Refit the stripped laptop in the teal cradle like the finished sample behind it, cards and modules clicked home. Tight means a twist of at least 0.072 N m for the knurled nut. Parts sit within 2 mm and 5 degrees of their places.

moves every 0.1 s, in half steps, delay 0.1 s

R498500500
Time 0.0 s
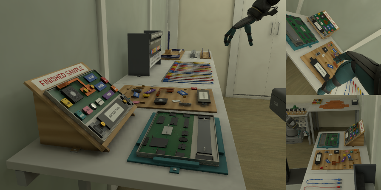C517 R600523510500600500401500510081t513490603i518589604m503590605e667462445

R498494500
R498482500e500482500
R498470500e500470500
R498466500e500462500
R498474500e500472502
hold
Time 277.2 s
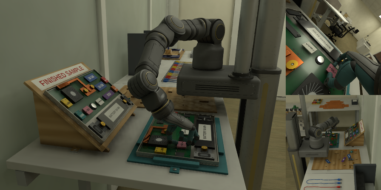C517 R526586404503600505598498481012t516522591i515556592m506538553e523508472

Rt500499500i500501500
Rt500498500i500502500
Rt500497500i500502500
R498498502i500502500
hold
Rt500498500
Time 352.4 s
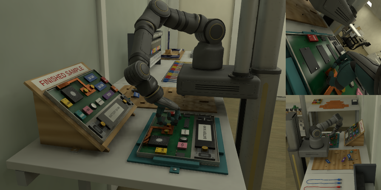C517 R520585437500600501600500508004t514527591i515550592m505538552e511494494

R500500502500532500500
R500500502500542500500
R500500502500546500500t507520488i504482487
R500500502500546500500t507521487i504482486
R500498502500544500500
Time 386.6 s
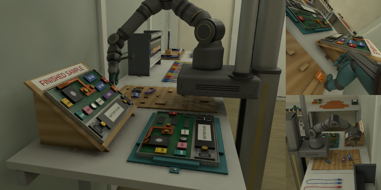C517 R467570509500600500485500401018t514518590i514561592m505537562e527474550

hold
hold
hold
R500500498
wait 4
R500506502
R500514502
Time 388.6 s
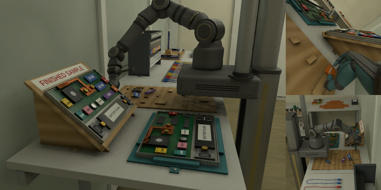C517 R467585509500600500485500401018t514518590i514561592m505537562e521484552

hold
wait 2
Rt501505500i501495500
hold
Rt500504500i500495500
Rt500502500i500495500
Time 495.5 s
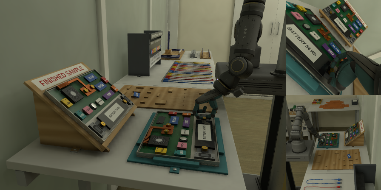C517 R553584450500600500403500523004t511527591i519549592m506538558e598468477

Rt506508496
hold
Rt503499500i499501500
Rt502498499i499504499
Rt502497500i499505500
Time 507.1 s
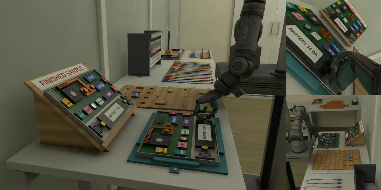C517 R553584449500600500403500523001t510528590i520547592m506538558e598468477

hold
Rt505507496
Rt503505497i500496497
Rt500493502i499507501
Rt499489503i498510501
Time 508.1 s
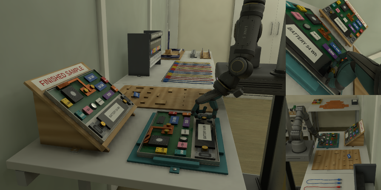C517 R553584450500600500403500523009t510524590i520554591m506538558e598468477

Rt498505500i501494500
Rt504508499i496492498
Rt507510498i495490497
Rt507507498i496493497
Ri497495497
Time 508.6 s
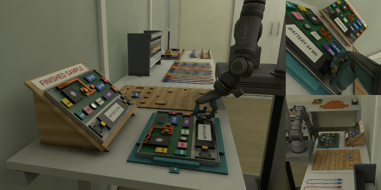C517 R553584450500600500403500523001t506529591i522546591m506538558e598468477

Rt507507497
Rt508507496i497495496
Ri496495496
Rt509507496
Ri497494496
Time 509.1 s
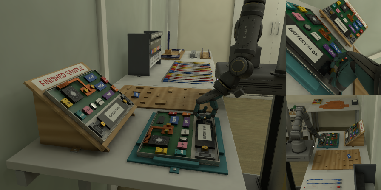C517 R553584449500600500403500523002t510528590i519548592m506538558e598468477

Rt506507496
Rt504507497
Rt502497500i499503500
Rt500493501i498507500
hold
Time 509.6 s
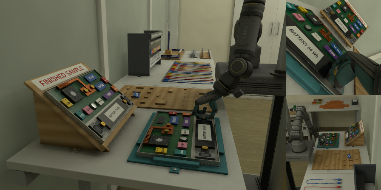C517 R553585449500600500403500523002t517529589i516549591m506538558e598468477

Rt496496501i501504501
Rt492499500i506501500
Rt489501500i509498500
Rt490502500i508497500
Rt496503500i504495500
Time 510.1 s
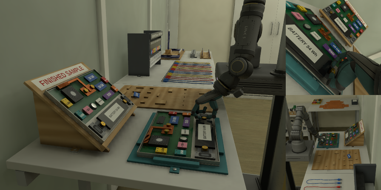C517 R553585450500600500403500523008t508525590i522553592m506538558e598468477

Rt502507499i498493498
Rt506510498i495490497
Rt507508498i495492497
hold
Rt507506497
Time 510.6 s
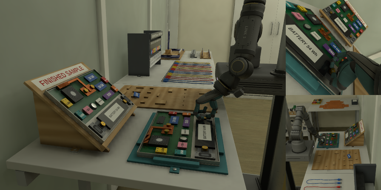C517 R553584450500600500403500523000t506529591i521546591m506538558e598468477

Rt508506497i497495497
hold
Rt508506497i497495496
Rt507507496i497495496
Rt507507496
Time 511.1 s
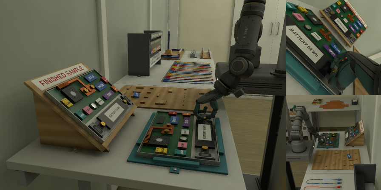C517 R553584449500600500403500523001t512528590i519547591m506538558e598468477

hold
Rt501497501i498503501
Rt499493502i498507501
Rt499491502i498509501
Rt498495501i499507501
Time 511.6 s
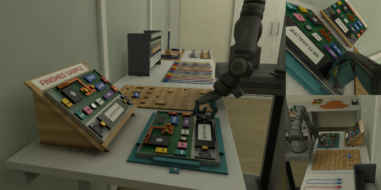C517 R553585449500600500403500523003t516527590i516549591m506538558e598468477

Rt495498500i504505501
Rt491500500i508500500
Rt490501500i509497500
Rt493503500i505496500
Rt499506500i500494499
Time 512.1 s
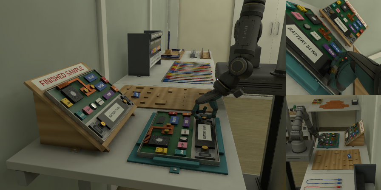C517 R553585450500600500403500523008t506525590i524552592m506538558e598468477

Rt505509498i496491497
Rt507510497i495490496
Rt507507498i496494498
hold
Rt507506497i496496497
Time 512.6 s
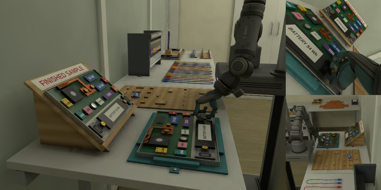C517 R553584450500600500403500523000t507529591i522545591m506538558e598468477

Rt508506497
hold
Rt507506497i498495497
hold
Ri498496497
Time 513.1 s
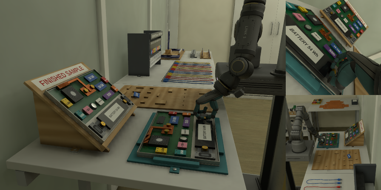C517 R553584449500600500403500523001t514529590i518546591m506538558e598468477

Rt503506496
Rt500497500i498505501
Rt499492501i499508501
Rt498492502i500509501
Rt496496501i503506501
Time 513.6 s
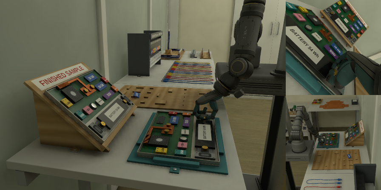C517 R553585449500600500403500523005t515526589i516549591m506538558e598468477

Rt493499500i506503501
Rt491501500i508498500
Rt493502500i506497500
Rt497504500i501495500
Rt503508499i497492498
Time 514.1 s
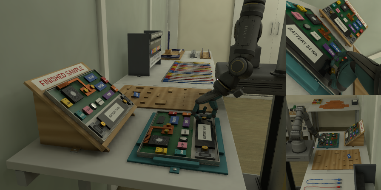C517 R553585450500600500403500523006t505526590i525551591m506538558e598468477

Rt506510498i495490497
Rt507507498i496493497
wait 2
Ri497496497
hold
Rt506506497
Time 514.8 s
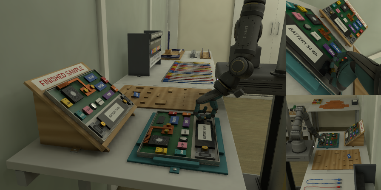C517 R553584450500600500403500523000t508529590i521546591m506538558e598468477

hold
Ri497496497
hold
Rt499499500i500503500
Rt498497500i503505500
Rt497497500i504506501
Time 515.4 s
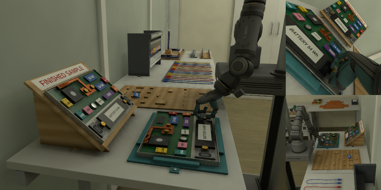C517 R553584449500600500403500523002t509528590i520547591m506538558e598468477

hold
Rt497499500i502501500
Rt497500500i502499500
hold
Rt499502500i500498500
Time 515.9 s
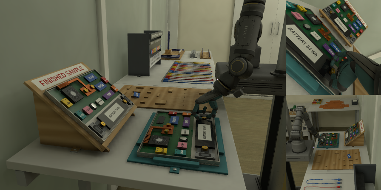C517 R553585450500600500403500523006t505526590i525551592m506538558e598468477

Rt503505499i497495499
Rt506509498i495491497
Rt507509498i495491497
Rt507507498i497495498
hold
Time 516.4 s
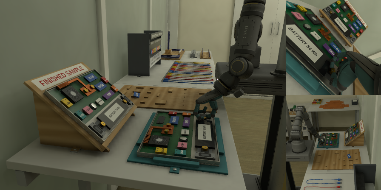C517 R553584450500600500403500523000t506529590i522545591m506538558e598468477

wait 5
Rt507506497
hold
Rt500498500i502504500
Rt497497500i503506500
hold
hold
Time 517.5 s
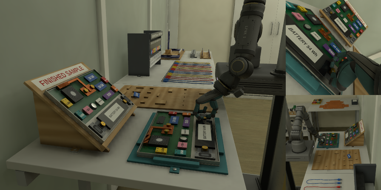C517 R553584450500600500403500523004t506527590i523550591m506538558e598468477

Rt498499500i501500500
hold
Rt499501500
Rt502504499i498496499
Rt506508498i496492498
Rt507510498i494490497
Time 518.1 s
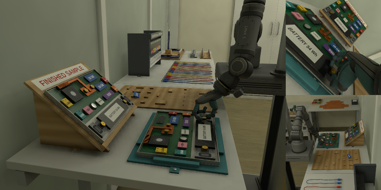C517 R553585450500600500403500523002t505528590i523547591m506538558e598468477

Rt507507499i496494498
hold
Rt507506497
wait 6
Rt504507498
Rt501502499i501500499
Rt498498500i503505500
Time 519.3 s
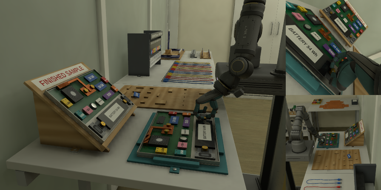C517 R553584450500600500403500523001t508529590i521546591m506538558e598468477

Rt498497500i503506500
Rt500496500i500506501
Rt505497500i496504500
Rt508497500i493503500
Rt501500500i499500500
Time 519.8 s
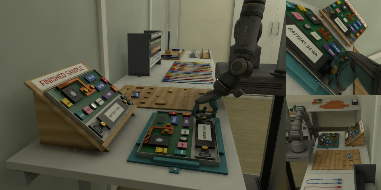C517 R553585450500600500403500523009t511524590i519554592m506538558e598468477

Rt499500500i501500500m500500501
Rt501499500i497502500m500499503
Rt504498501i495503500m500499504
R498498502500498500500i496502500
R498498502500490500500i498500500
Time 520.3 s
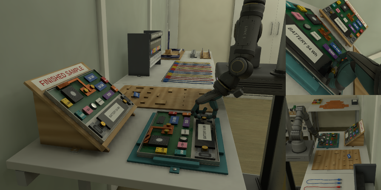C517 R553585450500600500403500523011t514523591i516556592m506537562e598468477

R498498502498478500500t501500500
R498498502498456500500
R498500502498438500500
R500500504500424500500
R503502506502422498500e478484522
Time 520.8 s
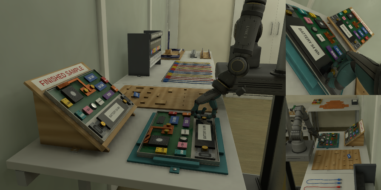C517 R552584450499600499400499496011t514523591i515556592m506537562e601466478

R505502506502434498500
R502502504500450498500e441488535
R502500500498468498500
hold
hold
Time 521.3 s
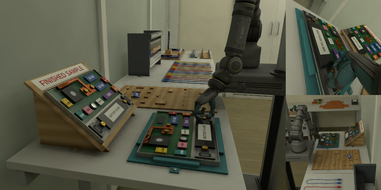C517 R553585450500600500407500464011t515523591i515555591m506537562e593464483

hold
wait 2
R500502502t500503500i500497501
Rt500505500i500496501e492502501
R500504502i500495500
Rt500501500i501495500
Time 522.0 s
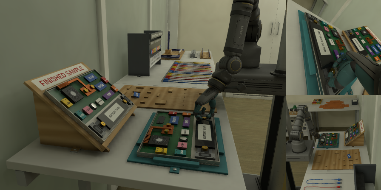C517 R553584450500600499407500463006t515526591i515553592m506537562e592464483

Rt500502498i500497498m500500499
hold
Rt500503498i500498499m500500498
hold
Ri500497500
Rt501504499
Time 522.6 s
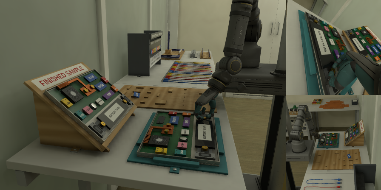C517 R553585450500600499407500463004t515526590i515550591m506537560e592464483

R498500502t501505499i501496499m500500499
hold
Rt501507498i501494498
hold
Rm500500499
R500500502t500503499i500498499
Rt500499500i500501500m500500501
Rm500500501
Rt500498500i500502500
Rt500497500i500503500
Rt500497500i500503500
Ri500503500
hold
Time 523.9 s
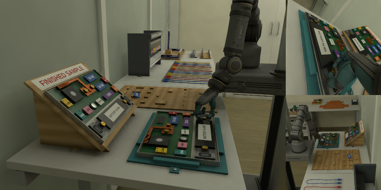C517 R553585450500600499407500463010t514523590i515554590m506537560e592464483

Ri500502500
hold
Ri500501501
hold
Re494500503
R498500502i499500501
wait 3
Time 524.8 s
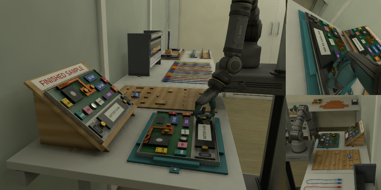C517 R553585450500600499407500463010t514523590i515554591m506537560e591464484

Rt500501500i500500501m499500503
Rt500505500i500496501
R500502502e492502503
Rt500504500i500495500e490502503
Rt500502499i500497499
Rm500500499
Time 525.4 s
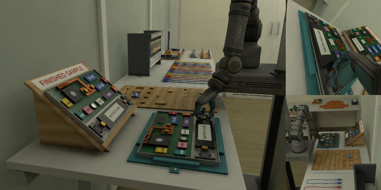C517 R553585450500600499407500463005t514526590i515550591m505537562e590464484

Rt501503499i501497499m500500498
hold
hold
Ri500497499
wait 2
Rt500502499i500498499
Rt500501500i500499500
Rt500499500i500501500
Rt500498500i500502500
Rt500497500i500503500
Rt500497500i500503500
Ri500504501
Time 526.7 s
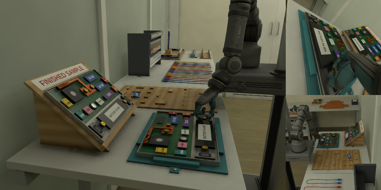C517 R553585450500600499407500463008t515524590i515551590m505537560e590464484

Rt500499500
hold
Ri499503501
hold
Ri499502502
R498498502i499502502e492500505
Re492500505
hold
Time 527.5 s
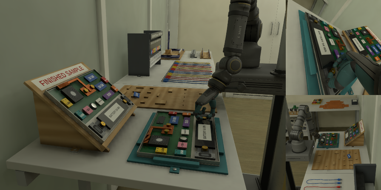C517 R553585450500600499407500463010t515523590i515554591m505537560e590464485

Rt500501500
hold
Ri500501501
hold
Rt500504500i500497501m500500502
R498502502t500505500i500496500
Ri500495500e490504503
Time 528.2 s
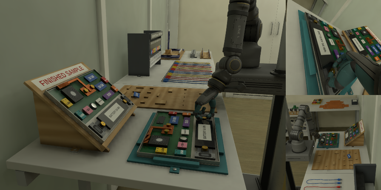C517 R553584450500600499407500463006t514526590i515552592m505537562e589464485

Rt500500499i500499499
Rt500502499i500498499m500500499
Rt500503499i500497499
hold
Rm500500499
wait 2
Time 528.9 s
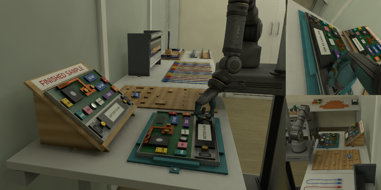C517 R553585450500600499407500463005t515526590i515550591m505536560e588464486

R498500502
hold
hold
hold
Rt500502499i500498499
Rt500501500i500499500
Rt500499500i500501500
Rt500498500i500502500
Rt500497500i500503500
Rt500497500i500503500
Ri499503500
Rt499500500
R500498502t500501500i499502501
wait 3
Re492502503
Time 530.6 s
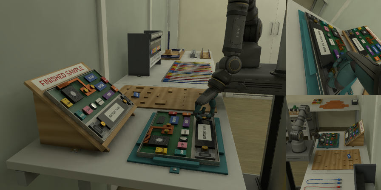C517 R553585450500600499407500463009t514524590i515554591m505536560e588464486

Rt500499500
hold
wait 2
Rm500500502
R498502500t500504501i500496501
Re492504503
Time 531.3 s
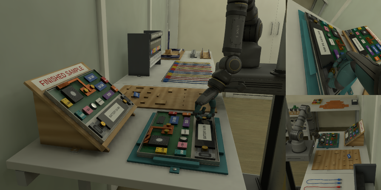C517 R553585450500600499407500463010t514523590i515554591m505536561e587464486

Rt500504500i500495500
Rt500501499i500498499
Rt500502498i500498498m500500499
R500502502t501503498i501497499
hold
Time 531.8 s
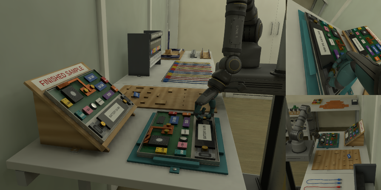C517 R553585450500600499407500463005t514526590i515550590m505536561e587464487

Ri500498500m500500499
Rt500504499i500497499
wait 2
Rt500501500i500499500
Rt500499500i500501500
Rt500498500
Rt500497500i500503500
Rt500497500
Rt500499500i500503501
Ri499503501
hold
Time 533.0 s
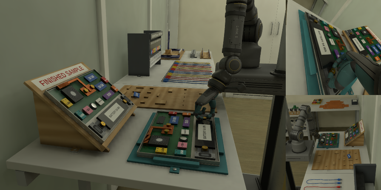C517 R553585450500600499407500463009t514523590i515553590m505536560e587464487

Ri499503501
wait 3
R498498504
hold
hold
Ri500501501
hold
Ri500500501
Rt501502501i500499501m500500502
R500502500t500504501i500496501
Rt500504500i500495500
Rt500504500i500495500
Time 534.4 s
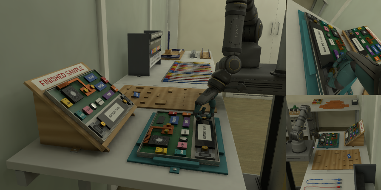C517 R553585450500600499407500463007t514525591i515552592m505536562e587464487

Rt500502499i500498499
Rt500502498m500501499
Rt501503498i501497499
Rm500500499
Rm500500499
Rt500504499i500497499
Rt500505499i500496499
Rt500504499i500497499
Rt500501500i500499500
Rt500499500i501500500
Rt500498500i500502500
Rt500497500i500503500
Rt500497500
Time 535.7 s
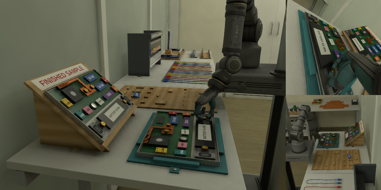C517 R553585450500600499407500463006t514525590i516550591m505537560e587464487

Ri499503501
Rt501500500i499503501
Ri500504501
hold
hold
Ri500503501
R498498502t499500500
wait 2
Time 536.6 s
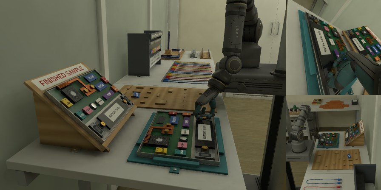C517 R553585450500600499407500463010t514523590i515555591m505537560e587464487

Ri499501501
Ri499500501
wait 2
R500502504t501505500i500496501m500500502
hold
Ri500495500m500500502
Rt500498500i500499500
Rt500501498i500497498m500500499
